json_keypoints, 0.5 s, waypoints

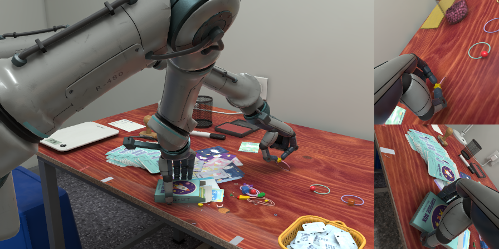R 463 87 715, 0 0 -100, 53 85 0, 72, tips 15 2 123, 21 88 122, 4 89 123, -13 88 119, -27 84 106. L 754 50 731, 0 -1 -100, -99 13 0, 0, tips 18 -34 104, 19 -59 104, 7 -32 73, -8 -30 66, -17 -31 59. Camera 101 -630 1139, 47 83 -32, 87 -49 -1
{"right": {"points": [462.8, 86.6, 835.2, 438.2, 47.8, 715.3, 486.9, 125.3, 715.1], "thumb": [14.8, 2.0, 122.6], "index": [21.3, 88.3, 122.3], "middle": [3.9, 88.7, 122.9], "ring": [-12.5, 87.9, 119.3], "little": [-27.3, 84.0, 105.8]}, "left": {"points": [754.2, 51.2, 850.8, 744.4, 51.8, 730.8, 764.2, 49.2, 730.8], "thumb": [18.1, -34.0, 104.5], "index": [18.8, -59.1, 103.7], "middle": [6.6, -32.2, 72.9], "ring": [-8.1, -29.6, 65.5], "little": [-17.4, -30.8, 58.5]}}

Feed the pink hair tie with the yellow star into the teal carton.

{"right": {"points": [451.1, 92.2, 866.2, 446.9, 53.2, 746.5, 485.4, 119.2, 748.0], "thumb": [14.3, 9.0, 122.6], "index": [21.2, 82.9, 122.8], "middle": [4.1, 87.4, 122.9], "ring": [-12.5, 85.8, 119.3], "little": [-27.3, 83.6, 106.1]}, "left": {"points": [750.3, 51.4, 886.7, 740.3, 52.1, 766.7, 760.1, 49.3, 766.7], "thumb": [17.9, -36.9, 100.9], "index": [19.8, -55.5, 102.0], "middle": [6.5, -32.2, 72.8], "ring": [-8.4, -29.9, 63.7], "little": [-16.1, -31.0, 60.2]}}
